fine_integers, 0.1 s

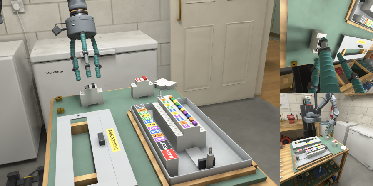R 474 114 123, 0 -42 -91, 86 -46 22, 66. Base. Camera 436 -789 428, 22 89 -40, 97 -26 -5
47359,11407,12293,23808,13660,-2993,6567,0,0,0

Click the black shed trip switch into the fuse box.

47379,11333,12299,23860,13685,-3012,6570,0,2,0
